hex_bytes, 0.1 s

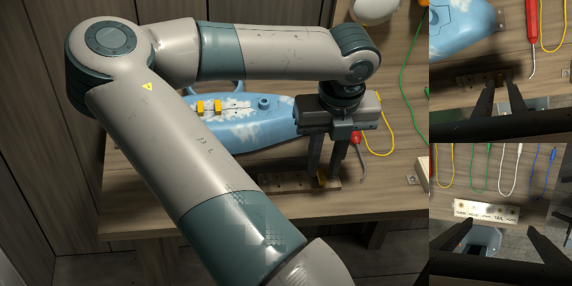R 530 618 577, 0 100 0, 100 0 7, 128. L 181 722 563, 0 100 0, 100 0 7, 28. Camera 770, -2 76 65, 100 2 0

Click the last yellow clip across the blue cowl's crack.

80080080080080080000080180084C800800800C86
